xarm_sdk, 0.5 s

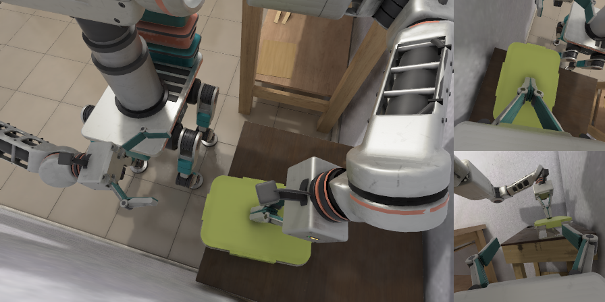R 348 281 552, -20 96 21, 98 20 0, 144. L 398 502 580, 5 -42 -91, -100 -10 -1, 0. Camera 507 482 1064, -41 -14 -90, -28 96 -2
right.set_servo_cartesian([348.0, 281.0, 552.3, -0.8, -78.0, -77.6])
right.set_gripper_position(850)
left.set_servo_cartesian([397.6, 502.5, 579.6, -179.1, -24.7, -84.9])
left.set_gripper_position(0)

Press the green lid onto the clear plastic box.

right.set_servo_cartesian([350.5, 282.3, 552.0, -1.2, -78.1, -77.2])
left.set_servo_cartesian([397.7, 502.4, 590.6, -179.6, -25.2, -84.6])
left.set_gripper_position(236)
